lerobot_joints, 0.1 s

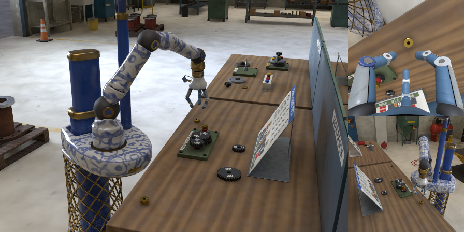R joints -71 29 27 91 -15 61 29, 58 500 967, 1 5 -100, 30 95 5, 48, tips 0 -32 146, 28 15 146, -28 16 146. Torso joints 488. Base. Camera 1531 -663 1648, -77 53 -37, 56 83 1
{"j1.pos": -71.0, "j2.pos": 28.8, "j3.pos": 26.8, "j4.pos": 90.5, "j5.pos": -15.2, "j6.pos": 61.5, "j7.pos": 29.2, "grip.pos": 33, "thumb_x.pos": 0.0, "thumb_y.pos": -31.7, "thumb_z.pos": 146.1, "index_x.pos": 27.7, "index_y.pos": 15.4, "index_z.pos": 146.4, "middle_x.pos": -27.6, "middle_y.pos": 16.2, "middle_z.pos": 146.3, "t1.pos": 488.5, "forward.pos": 0.0, "left.pos": 0.0, "turn_left.pos": 0.0}

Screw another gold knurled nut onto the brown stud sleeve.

{"j1.pos": -72.1, "j2.pos": 35.1, "j3.pos": 29.4, "j4.pos": 87.8, "j5.pos": -19.2, "j6.pos": 62.0, "j7.pos": 16.9, "grip.pos": 33, "thumb_x.pos": 0.0, "thumb_y.pos": -31.3, "thumb_z.pos": 146.1, "index_x.pos": 27.8, "index_y.pos": 15.5, "index_z.pos": 146.1, "middle_x.pos": -27.6, "middle_y.pos": 16.3, "middle_z.pos": 146.2, "t1.pos": 488.5, "forward.pos": 0.1, "left.pos": 0.0, "turn_left.pos": 0.0}
